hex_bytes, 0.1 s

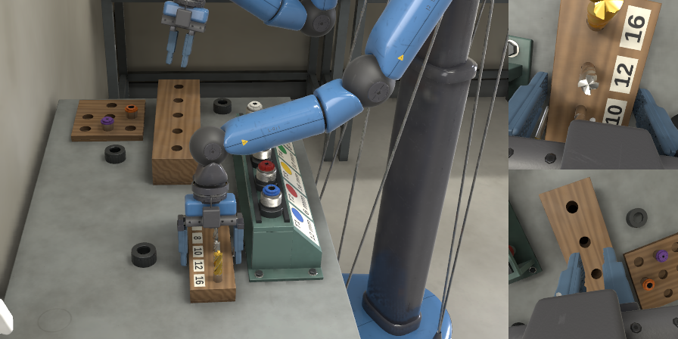R -148 694 1511, -18 94 -30, -98 -16 9, 23. L -50 916 1096, 3 97 -26, -100 0 -10, 94. Base. Camera 947, 2 54 84, 100 -4 0

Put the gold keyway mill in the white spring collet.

800800800800800800C158008008008008008003BE800800800
